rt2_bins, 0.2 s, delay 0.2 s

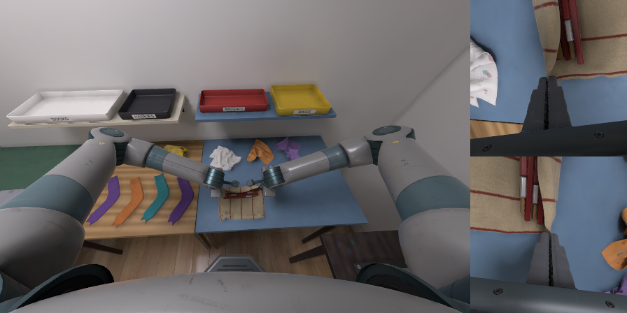R 518 -145 67, 35 0 -94, 94 1 35, 2. L 518 79 57, 35 0 -94, -94 0 -35, 2. Base. Head 0 52. Camera 132 -1 808, 62 0 -79, 0 -100 0

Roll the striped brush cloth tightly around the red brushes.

0 122 127 127 128 114 128 255 124 128 126 128 115 128 245 128 128 128 128 128
